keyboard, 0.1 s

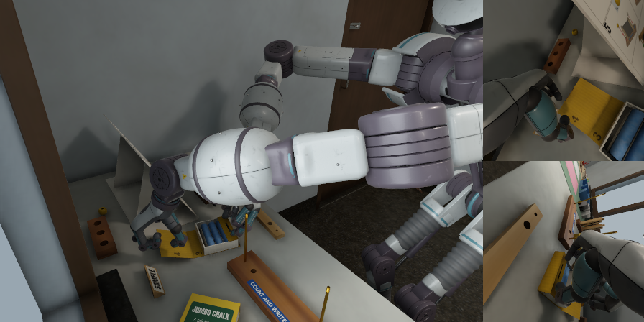R -26 577 694, -58 79 -21, 33 0 -94, 38, tips 21 18 143, 22 98 145, 8 54 93. L -194 574 588, 25 97 -4, 96 -25 -11, 25, tips 24 -27 133, 25 -89 135, 9 -55 92. Base. Camera 1400, 1 46 89, 100 -2 0

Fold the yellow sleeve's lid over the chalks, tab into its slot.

R> thumb 0 1 0 L> d2 f8 w1 l1 x7
